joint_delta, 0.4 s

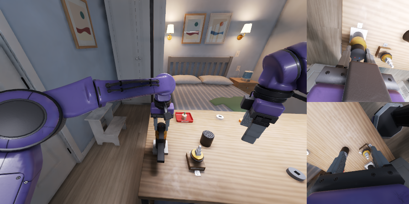R joints 155 58 60 101 71 142 107, 408 -293 251, 0 0 -100, -86 52 0, 74. L joints 140 2 52 73 -2 -98 78, 505 -10 158, 1 -1 -100, -1 -100 1, 41. Torso joints 561. Base. Camera 141 5 502, 87 5 -50, 6 -100 0

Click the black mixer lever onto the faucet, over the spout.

R497499500497501498500500 L481504499522466538495490 B500500500
